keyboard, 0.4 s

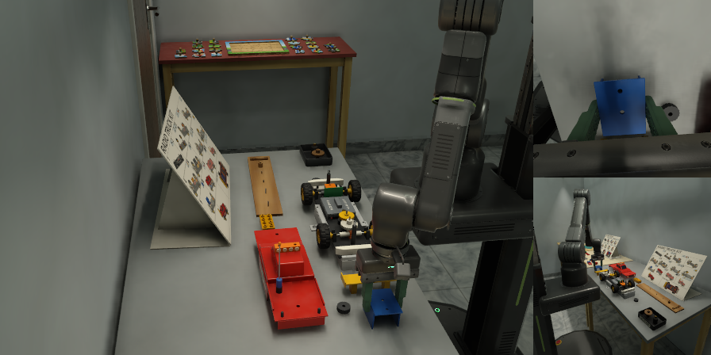R 229 736 861, 0 100 1, -99 0 -14, 54. Base. Camera 776, 0 47 88, 100 0 0

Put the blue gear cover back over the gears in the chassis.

> r13 w3 x8
